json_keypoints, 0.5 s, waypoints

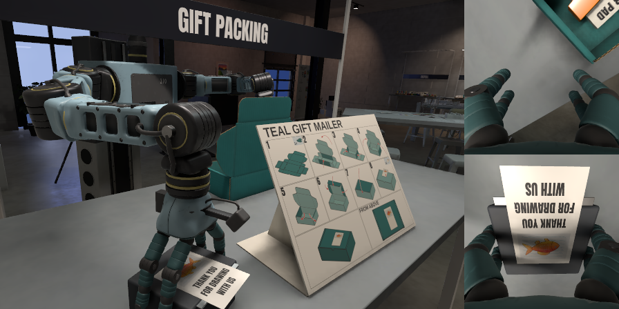R 572 -460 62, 0 -2 -100, -2 -100 2, 112, tips 19 -67 129, 19 72 127, -19 71 127, -19 -68 129. L 457 264 120, 29 0 -96, -91 -32 -27, 88, tips 19 52 131, 19 -52 131, -19 -52 131, -19 52 131. Base. Camera 787 -763 349, -42 87 -26, 89 45 3
{"right": {"points": [572.4, -457.7, 182.3, 573.5, -394.6, 60.8, 570.4, -526.3, 63.8], "thumb": [18.8, -66.9, 129.0], "index": [18.6, 72.1, 127.0], "middle": [-18.6, 71.5, 127.3], "ring": [-18.6, -67.9, 128.9]}, "left": {"points": [422.6, 263.6, 234.7, 408.1, 246.6, 104.9, 506.4, 280.8, 134.7], "thumb": [18.6, 52.5, 130.9], "index": [18.6, -52.0, 131.2], "middle": [-18.6, -51.9, 131.2], "ring": [-18.6, 52.3, 131.4]}, "base": [0.0, 0.0, 0.000]}

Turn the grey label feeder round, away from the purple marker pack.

{"right": {"points": [558.0, -449.4, 184.1, 522.5, -396.6, 63.9, 593.6, -503.1, 64.3], "thumb": [18.7, -54.8, 132.7], "index": [18.6, 46.5, 134.5], "middle": [-18.6, 46.5, 134.6], "ring": [-18.6, -45.5, 134.5]}, "left": {"points": [422.2, 263.7, 234.6, 407.6, 246.5, 104.8, 506.4, 280.9, 134.6], "thumb": [18.6, 51.9, 130.9], "index": [18.6, -53.3, 131.0], "middle": [-18.6, -52.3, 131.2], "ring": [-18.6, 52.4, 131.5]}, "base": [0.1, 0.3, 0.000]}
